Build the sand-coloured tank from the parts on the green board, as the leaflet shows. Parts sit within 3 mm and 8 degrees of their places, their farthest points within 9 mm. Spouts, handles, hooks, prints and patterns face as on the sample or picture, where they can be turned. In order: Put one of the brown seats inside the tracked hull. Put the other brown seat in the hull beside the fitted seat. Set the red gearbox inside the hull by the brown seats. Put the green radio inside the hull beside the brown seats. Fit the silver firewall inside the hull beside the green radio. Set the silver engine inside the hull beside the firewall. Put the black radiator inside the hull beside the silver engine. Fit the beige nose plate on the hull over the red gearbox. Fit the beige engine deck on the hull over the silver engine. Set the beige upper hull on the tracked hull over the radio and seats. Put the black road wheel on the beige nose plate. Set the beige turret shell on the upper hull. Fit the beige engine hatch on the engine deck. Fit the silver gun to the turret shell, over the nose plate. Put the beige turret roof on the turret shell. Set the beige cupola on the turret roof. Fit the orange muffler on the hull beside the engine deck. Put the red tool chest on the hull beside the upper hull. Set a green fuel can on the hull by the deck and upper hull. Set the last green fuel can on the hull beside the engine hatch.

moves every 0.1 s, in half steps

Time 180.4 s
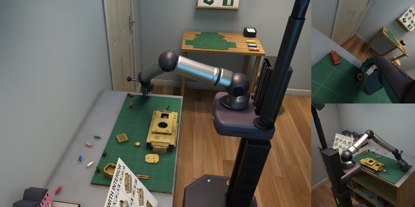C535 R483740614500600501514499599043t515518624i524575625m506576625r490540566l479539559e516632526

R502518499
R502508499
hold
Rt501506500i500495500m500494500
Rt501512500i500489500m500488500
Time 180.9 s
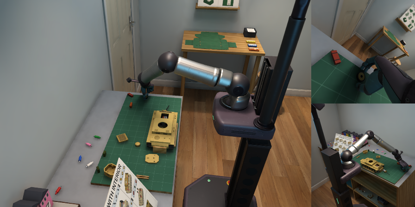C535 R483741614500600501514499599043t514518624i524575625m506576625r490540566l479539559e516634526

Ri500489500m500488500
Rt501506499i500499500m500499499
Rt501512497i499498499m500498498r500500498l500500498
Rt501513497i499497499m500497498r500500497
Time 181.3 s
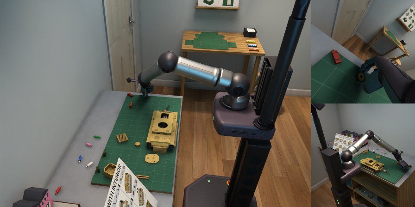C535 R483741614500600500514500599029t514524624i524567625m506567625r490540566l479539559e516634526

Rl500500497
Rr500500497
Rr500500497l501500498
Rl501501498
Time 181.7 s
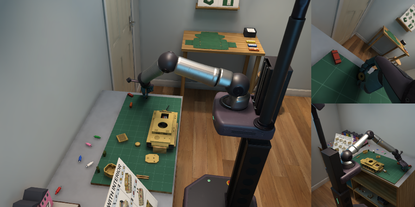C535 R483741614499600500514500599026t514525624i523566625m506566625r490540561l479540555e516634526

Rr500500497l501501498
hold
Rr500500497l500500498
R504492500
R504474500r500501498l500500498
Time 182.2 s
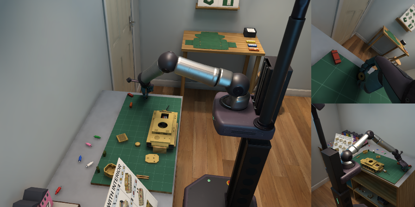C535 R483741614500600500514500599026t515526624i523567625m506567625r491540558l479540553e516634526

R506444493500494500500
R507412481500484500500
R510400464500472500500m500496499r499501499l500501499
R514406447500462500500
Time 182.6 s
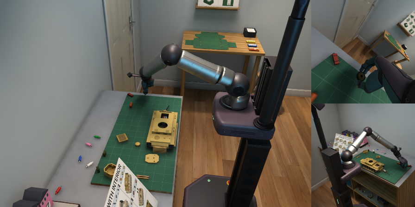C535 R484728611499600501504499600026t515526624i524567625m506567625r490541557l479541552e519623524

R517426430500454500500
R521444415500452500500r500501499
R528462400500450500500
R532476385500450500500
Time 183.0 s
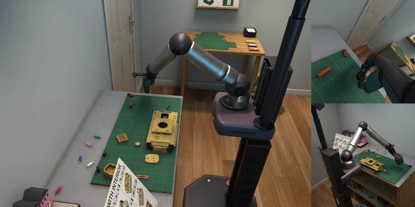C535 R487719599499600501480499598026t515526624i524567625m506567625r490542556l478541551e528607517

R534488375500450500500
R535494368499450498500
R534498366499450498500
R536500366499450498500
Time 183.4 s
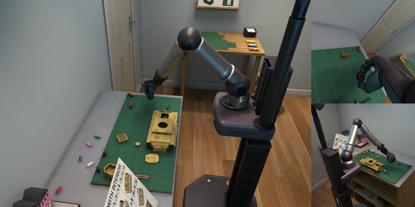C535 R493718575500600501450499587026t515526624i524567625m506567625r490542556l478541551e536597507

R536500366500450500500
R537500367500450500500e544472439
R537500367500450500500e544476439
R537500367497450499500e547478440
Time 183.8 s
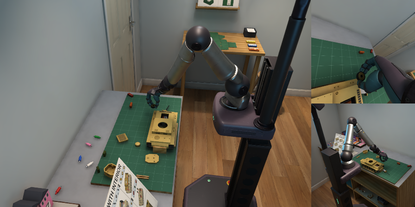C535 R498718553500600502427499569026t515526624i524567625m506567625r490542556l478541551e543592496

R537500367497450499500e548480444
R537498367497450499500e549480445
R537500367500450500500e551482449
R537500367500450500500e552484451
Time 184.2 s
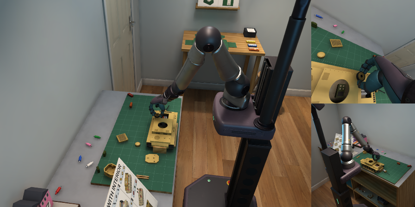C535 R504718530500600501411499545026t515526624i524567625m506567625r490542556l478541551e552589486

R537500367500452500500e555486452
R537500367498454501500e558488450
R536500370498460501500e561492447
R535500377497470499500e564498443
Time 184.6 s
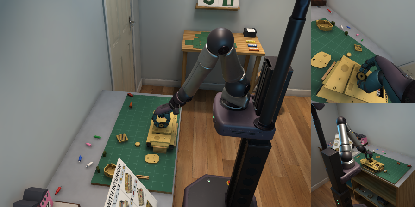C535 R509718508499600501402499521026t515526624i524567625m506567625r490542556l478541551e561588477

R529502398499480498500e555502447
R523508427499488498500e537506458
R513516458e510516466
R507528481e488526470
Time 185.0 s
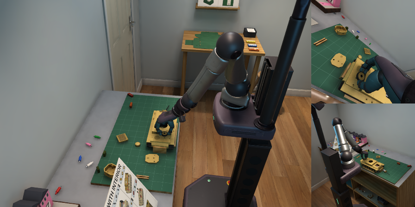C535 R512720496500600501401500514026t515526624i524567625m506567625r490542556l478541551e568589469

R504528494e477528475
R503520501e482520484
Re490510494
hold
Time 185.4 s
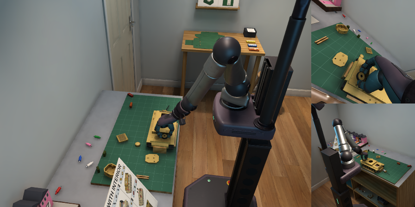C535 R512723496500600501401500514026t515526624i524567625m506567625r490542556l478541551e565592466

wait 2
R504500503497500504500
R504500503495500504500
R504504505
R504506503
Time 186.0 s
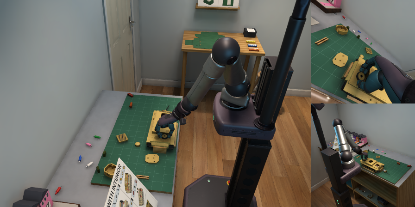C535 R513723496499600499401499514026t515526624i524567625m506567625r490542556l478541551e564593466

R502510504t500509498m500495498r500501500
R501510502
R501510502
R503508501
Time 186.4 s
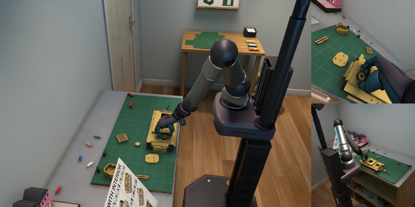C535 R512725496498600499401499514025t514526624i524567625m506567624r490543556l478541551e563594465

R503508501
hold
hold
R501500502
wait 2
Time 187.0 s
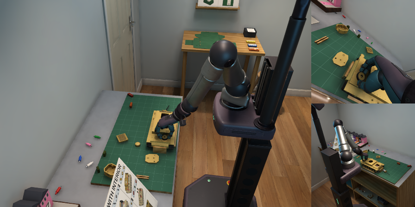C535 R512725496498600499401499514026t514526624i524567625m506567624r490543556l478541551e562595465

R503500501
hold
hold
Rt501506499i500497499m500497499
Rt500501500i500499500m500499500
Rt500498500i500502500m500501500
Rt500496500i500504500m500504500
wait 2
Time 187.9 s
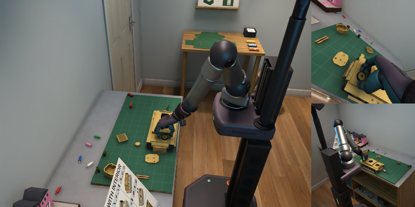C535 R513725496498600499401499514031t514524624i524570625m506570625r490543556l478541551e562595465

hold
Rt500498500
R501496502501498502500
R501484502t500498500
R500476500501494502500t501490500i500509500m500508500r500498502l500499501
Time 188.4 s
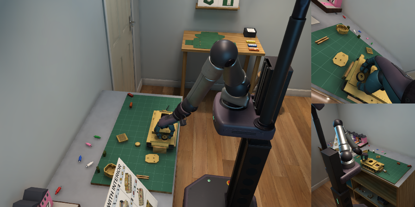C535 R512724496498600499401498513035t514521624i524571625m506571625r490543556l478541551e563595465

R495474498500482500500t501482500i500518500m500518500r500497504l500499503
R488478493500470500500t501484500r500498507l501497504
R477484489500460500500m500511500l501499505
R469486482500456500500t500497500r500500504l500500503
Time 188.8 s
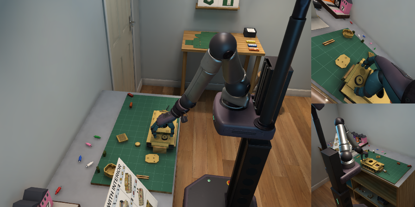C535 R510721494498600499400498497069t515505624i524588625m506589625r490541563l479539556e562590472

R458490473500454500500l500500502
R448490465500452500500r500500502l500500502
R434492458500452500500r500500502
R425492454500452500500l500500502e463504542
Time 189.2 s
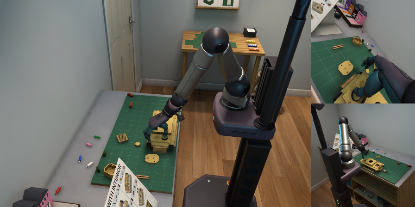C535 R501720488499600499405499470069t515504624i524589625m506589625r490540565l479539558e557588480

R419494450500454500500
R418496448500454500500
R420496447500454500500
R420496449500454500500
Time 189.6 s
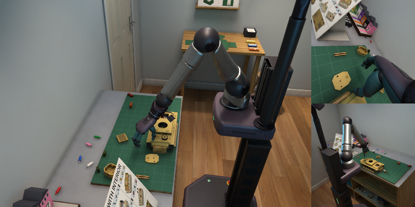C535 R488719480500600499414499448069t515504624i524589625m506589625r490540566l478539559e550590487

R420496447501452502500
R417498447501452502500
R410498441501452502500e448552485
R402500438500456500500
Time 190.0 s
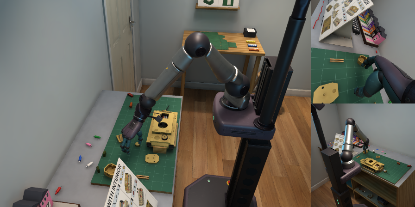C535 R472719470499600500434499425069t515504624i524589625m506589625r490540566l478539559e542596489

R395500433502464499500
R392502432502472499500
R395506433501480502500
R406512438499486503500
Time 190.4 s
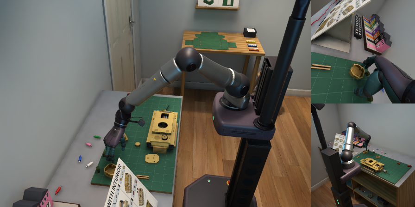C535 R456720460500600501446501416069t515504624i524589625m506589625r490540566l478539559e533609482

R429522454
R455530471
R478538486500498500500
R493536494
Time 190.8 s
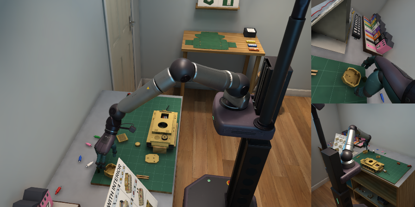C535 R446725453500600501449500414069t515504624i524589625m506589625r490540566l478539559e528620480

R500526500
hold
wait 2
R503498501
hold
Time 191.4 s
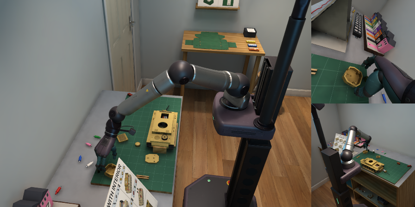C535 R446728453500600501449500414069t515504624i524589625m506589625r490540566l478539559e527622480

R504502500
R511510495498502501500
R516522492
R516534492
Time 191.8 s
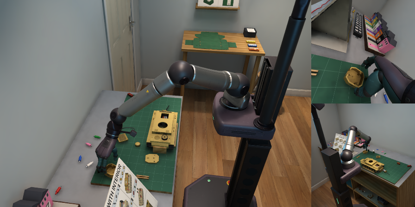C535 R447730452500600500449500414069t515504624i524589625m506589625r490540566l478539559e527622480

R512540497
R506538499
R503530501
R503518501
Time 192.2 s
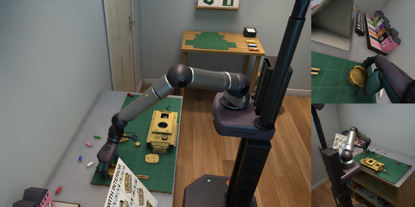C535 R448737451500600500449500414069t515504624i524589625m506589625r490540566l478539559e525626479

hold
hold
Rt500509500i500491500m500492500
Rt500512500i500488500m500488500
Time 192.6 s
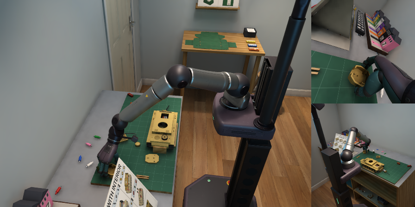C535 R448737451500600500448500414062t515508624i524585625m506586625r490540566l478539559e525627479

Rt500503500i500499500m500499500
Rt501506500i500498500m500499500r500500499l501500499
Rt501512499i499496500m500498499r500500497l501500497
Rt501517498i499491499m500492499
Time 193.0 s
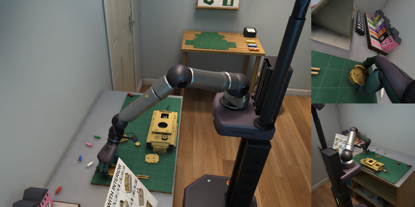C535 R448737451500600500449500414054t515513624i524582625m506583625r490540564l479539557e525627479

Rr500500497
Rt501515498i499490499m500491499r500500497l500500498
Rl500500498
Rr500500497l501501498
Rt501516498r500500497l501501498
hold
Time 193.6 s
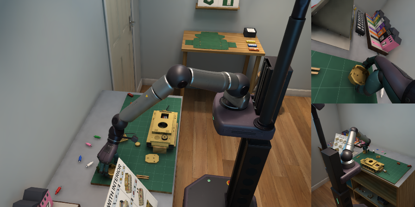C535 R448737451500600500449500414053t515513624i523581625m506582625r491540559l479540554e525627479

Rm500493499r499501497l500500498
hold
hold
R502498504r500501499l500501499
hold
hold
Rr500502499l500501499
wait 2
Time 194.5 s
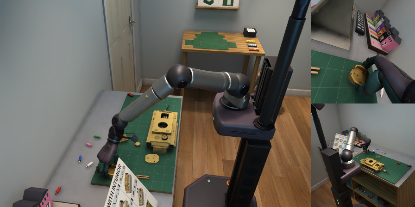C535 R448737452500600500449500414053t515513624i523581625m506582625r490543556l478542551e525627480

R504478503500502500500
R506456504500504500500
R511426510500512500500
R519406517500520500500
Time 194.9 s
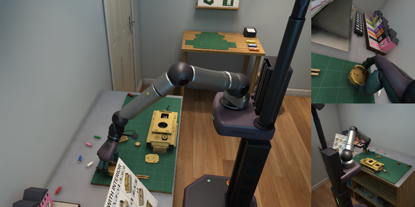C535 R448732452500600500446500416053t515513624i523581625m506582625r490543556l478542551e527622479

R531402532500532500500
R541410545500540500500
R554428558500546500500
R567446570500548500500
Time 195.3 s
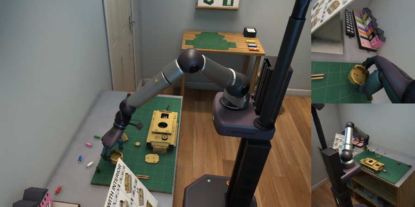C535 R453719457499600500433500426053t515513624i523581625m506582625r490543556l478542551e537607479

R580464584500548500500
R589480595500548500500
R596490603500548500500
R597496607500548500500
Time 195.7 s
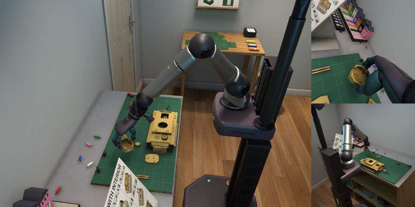C535 R465713471499600499415499447053t515513624i523581625m506582625r490543556l478542551e547594484

R599500606501548497500
R599502606501548497500
R600502607501548497500
R599500606500546500500
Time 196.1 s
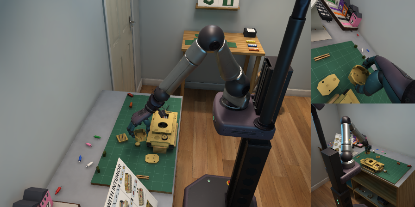C535 R483713490499600500403499476053t515513624i523581625m506582625r490543556l478542551e555587485

R597500607500542500500e536488478
R596498605500538500500
R593500602502534499500t500516498i500491500
R589500597500532500500
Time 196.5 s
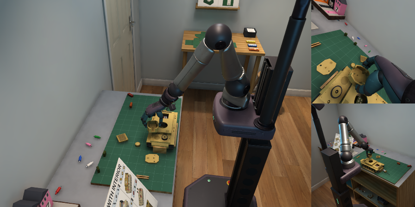C535 R499713507499600500400499499053t515513624i524581625m506582625r490543556l478542551e560585483

R574502582500528500500
R559504563500522500500
R537512540
R521518521502508499500
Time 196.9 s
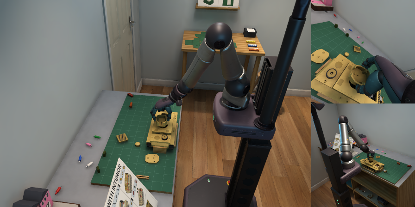C535 R509714519499600500401499512053t514513624i524581626m506582625r490543556l478542551e560585484

R510516511
Re487514486
R503502501500500500500
R503500501
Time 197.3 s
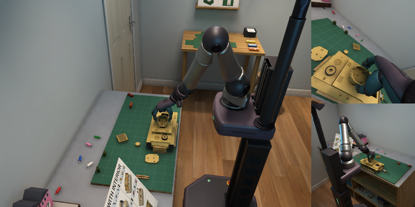C535 R510716520500600500401499514053t514513624i524581626m506582625r490543556l478542551e557588481

hold
hold
R503500501498500501500
R503500501496502502500t502516498m499492499
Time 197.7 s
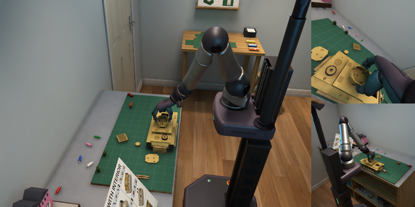C535 R510716520499600500401499514053t514513624i524581626m506582625r490543556l478542551e557588481

R503504501
R504506503
R504510503
R504510503500502500500
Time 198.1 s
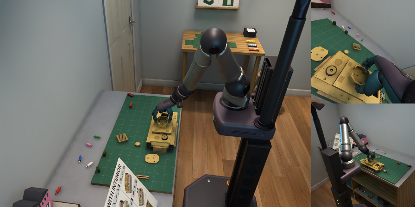C535 R511717520499600499401499515053t515513624i524581626m506582625r490543556l478542551e555589481

R503512501
R503510501
R501508502
hold
